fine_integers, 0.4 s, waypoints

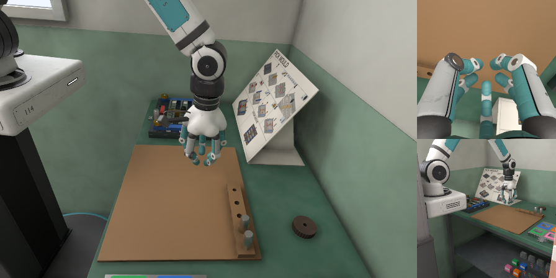R 568 -8 100, 0 1 -100, 50 86 0, 29, tips 0 -22 146, 21 -7 146, 13 18 147, -14 19 147, -21 -7 146. Base. Camera 601 -517 502, -3 83 -56, 99 9 8
56837,-756,10044,-8165,-30280,-61,2924,0,-2207,14628,2114,-693,14629,1323,1831,14664,-1376,1868,14667,-2135,-735,14625,0,0,0

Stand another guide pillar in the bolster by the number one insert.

66139,-13578,9892,-8186,-30343,10,2943,0,-2238,14592,2119,-719,14576,1335,1814,14608,-1391,1849,14611,-2143,-748,14622,-18,2,0
